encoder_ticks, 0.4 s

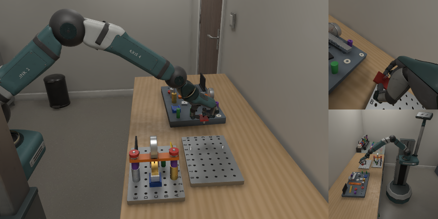R joints 76 44 83 15 18, 253 -667 91, 19 0 -98, 0 -100 0, 16, tips 18 25 107, 18 67 108, 6 45 63. Torso joints 620. Base. Camera -614 -479 596, 89 -4 -46, -5 -100 -2
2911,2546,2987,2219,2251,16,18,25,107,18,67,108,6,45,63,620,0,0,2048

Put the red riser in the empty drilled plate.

2911,2546,2987,2220,2251,1,18,30,105,19,61,106,6,45,62,620,-102,0,2049
